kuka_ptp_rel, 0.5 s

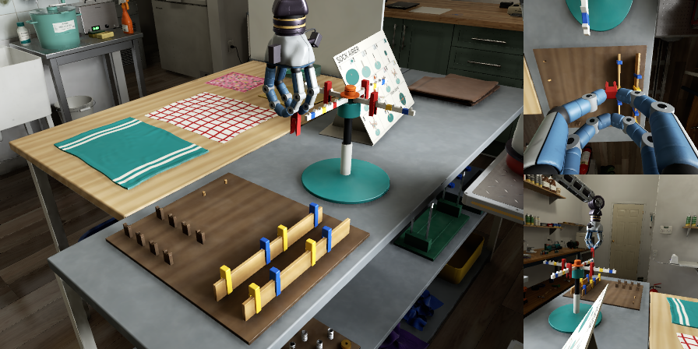R joints -46 26 92 1 62 -134, 624 411 1165, 0 1 -100, -100 0 0, 11, tips 18 -12 145, 18 15 146, -18 4 142, -18 -5 143. Torso joints 511. Base. Camera 80 1076 1499, 60 -63 -49, -74 -67 -4

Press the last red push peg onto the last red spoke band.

PTP_REL {A1 11.50, A2 -10.13, A3 7.30, A4 -0.10, A5 2.86, A6 -11.20}
GRIP(0.0)
